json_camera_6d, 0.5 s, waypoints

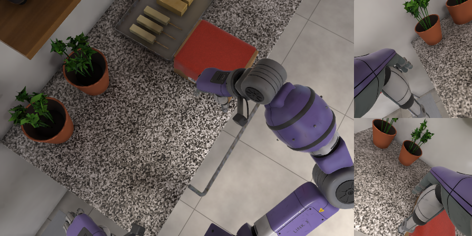R 85 -48 827, 5 32 95, -84 -50 22, 50, tips 15 1 126, 16 87 128, 6 44 73, -10 40 65. L -198 268 785, 0 28 96, 84 52 -16, 96, tips 15 12 123, 21 -106 124, 4 -106 125, -13 -107 122. Camera 1023, 0 -28 -96
{"right": {"position": [0.085, -0.048, 0.827], "rotation": [-0.538, 0.807, -0.245, -0.841, -0.496, 0.216], "gripper": 0.050, "thumb": [0.015, 0.001, 0.126], "index": [0.016, 0.087, 0.128], "middle": [0.006, 0.044, 0.073], "ring": [-0.010, 0.040, 0.065]}, "left": {"position": [-0.198, 0.268, 0.785], "rotation": [0.539, -0.809, 0.236, 0.842, 0.516, -0.155], "gripper": 0.096, "thumb": [0.015, 0.012, 0.123], "index": [0.021, -0.106, 0.124], "middle": [0.004, -0.106, 0.125], "ring": [-0.013, -0.107, 0.122]}}

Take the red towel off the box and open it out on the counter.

{"right": {"position": [0.145, -0.117, 0.878], "rotation": [-0.537, 0.809, -0.239, -0.834, -0.466, 0.296], "gripper": 0.043, "thumb": [0.015, 0.008, 0.124], "index": [0.015, 0.084, 0.126], "middle": [0.006, 0.044, 0.074], "ring": [-0.010, 0.040, 0.066]}, "left": {"position": [-0.198, 0.268, 0.785], "rotation": [0.539, -0.808, 0.237, 0.842, 0.516, -0.155], "gripper": 0.096, "thumb": [0.015, 0.012, 0.123], "index": [0.021, -0.106, 0.124], "middle": [0.004, -0.106, 0.125], "ring": [-0.013, -0.107, 0.122]}}
